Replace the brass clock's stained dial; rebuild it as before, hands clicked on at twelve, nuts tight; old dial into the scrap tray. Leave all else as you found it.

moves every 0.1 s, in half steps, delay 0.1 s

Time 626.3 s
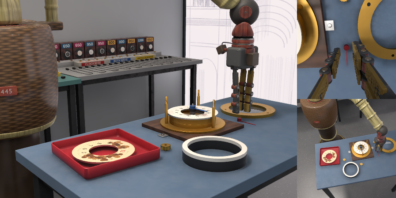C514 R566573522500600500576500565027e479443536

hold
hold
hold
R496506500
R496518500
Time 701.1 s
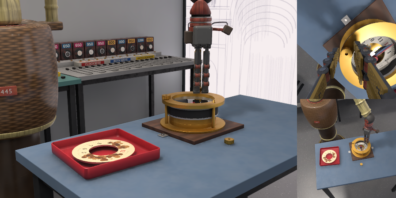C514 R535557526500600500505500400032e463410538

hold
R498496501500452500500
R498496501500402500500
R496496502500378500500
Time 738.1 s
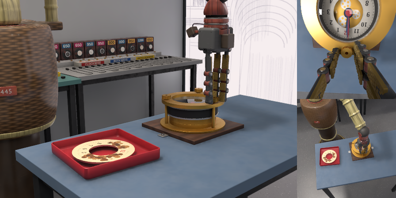C514 R541557493500600500562500579032e464418520

R497496499500378500500
R497496499500378500500
R496496502500376500500
R496496502500376500500
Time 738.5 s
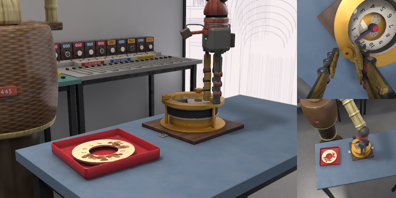C514 R541557493500600500478500597032e464418520

R496494502500378500500
R498494501500378500500
R498496501500378500500
R498496501500376500500
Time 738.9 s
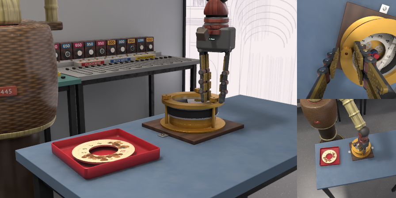C514 R541557493499600500410499543032e464418520

R496496502499376498500
R496494502499378498482
R496496500500378500500
R496496500500386500500
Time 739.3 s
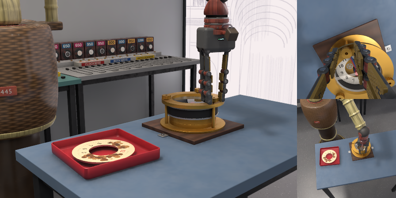C514 R541557493500600500410500456032e464418520

R498498501500428500500
R498496501500472500500
hold
hold
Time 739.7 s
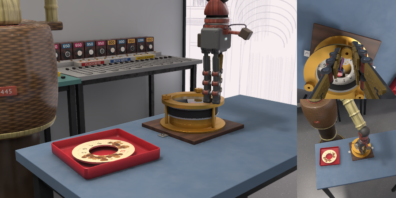C514 R541557493499600500447500415023e465418520

hold
hold
R496494500500550500490
R496494500500600500500
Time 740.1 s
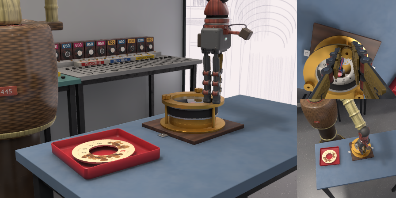C514 R541557493500600500447500415022e465418520

R496494500500624500500
R496494500500626500500
R496494500500624500500
R496496500500624500500
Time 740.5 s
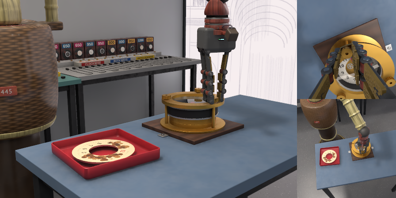C514 R541557493500600500402500478022e465418520

R496496500500624500500
R496496500500624500500
R496496502500622500500
R496496502500622500500
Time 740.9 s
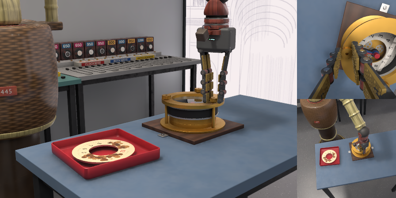C514 R541557493500600500423500563022e464418520

R496496502500622500500
R496496502500622500500
R498496501500622500500
R498496501500622500500
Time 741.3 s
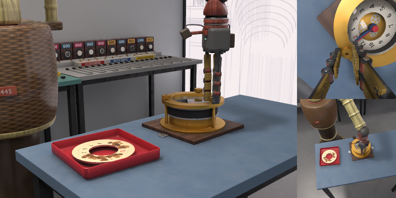C514 R541557493500600500501500600022e464418520

R498496501500624500500
R498496501500624500500
R498496501500622500500
R500496500500622500500
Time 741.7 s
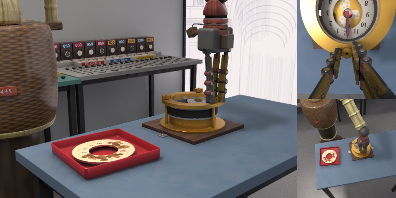C514 R541557493500600500579500561022e464418520

R499496498500622500500
R499496498500622500500
R499496498500622500500
R499496498500624500500
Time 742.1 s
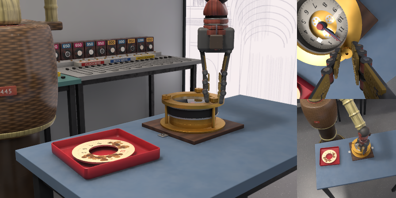C514 R541557493500600500597500477022e465418520

R497496499500624500500
R497496499498622501500
R496496497498622501500
R496496497500614500510
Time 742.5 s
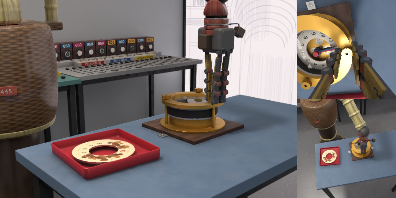C514 R541557493500600500543500410022e465418520

R496496497500576500500
R496496497500532500500
hold
hold
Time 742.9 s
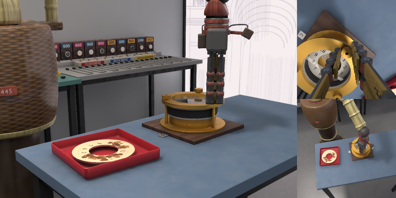C514 R541557493500600500488500401025e465419520

hold
hold
hold
hold
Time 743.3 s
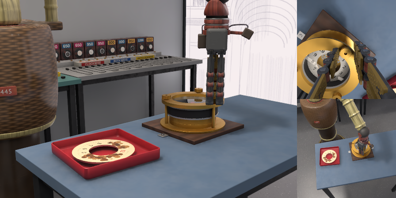C514 R541557493500600500487500401032e465419520

hold
R496496502499450498500
R496496502499400498500
R496494502500380500500
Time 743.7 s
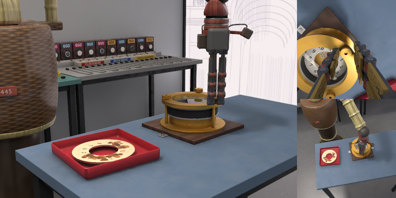C514 R541557493500600500512500401032e465418520

R496496500498378501500
R496496500500376500500
R496496502500376500500
R496496502500378500500
